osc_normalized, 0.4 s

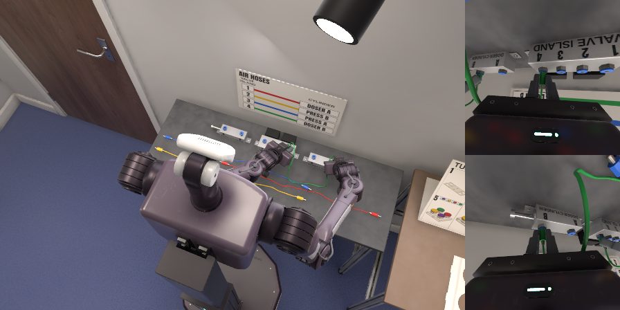R 554 -281 72, 51 25 -82, -43 90 0, 13. L 552 -86 72, 71 -25 -66, 33 94 0, 12. Base. Camera -203 -240 1642, 37 21 -90, 38 -92 -6

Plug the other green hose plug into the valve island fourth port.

[-0.003, 0.001, -0.015, 0.000, 0.014, 0.003, 0.50, -0.003, 0.001, -0.015, 0.005, 0.011, -0.001, 0.51, 0.000, 0.000, 0.000]
